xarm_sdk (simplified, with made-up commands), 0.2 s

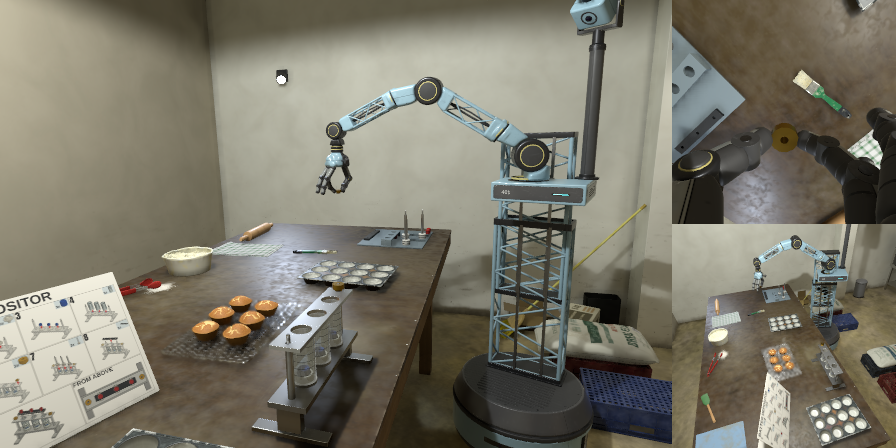R 317 -811 313, 0 0 -100, 88 -47 0, 22, tips 0 -24 175, 30 94 177, 0 22 177, -30 95 176. Base. Camera 2028 443 566, -79 -59 -20, -59 81 -3
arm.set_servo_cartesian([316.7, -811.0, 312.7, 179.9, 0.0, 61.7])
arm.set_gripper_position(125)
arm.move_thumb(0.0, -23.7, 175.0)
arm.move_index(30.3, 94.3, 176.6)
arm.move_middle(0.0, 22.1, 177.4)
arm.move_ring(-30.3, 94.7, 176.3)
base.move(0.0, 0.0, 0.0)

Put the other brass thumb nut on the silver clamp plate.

arm.set_servo_cartesian([316.4, -811.1, 312.9, 179.8, 0.0, 61.7])
arm.set_gripper_position(44)
arm.move_thumb(0.0, -4.8, 167.8)
arm.move_index(30.3, 94.8, 176.2)
arm.move_middle(0.0, -7.3, 164.6)
arm.move_ring(-30.3, 94.7, 176.2)
base.move(6.3, 0.0, 0.4)
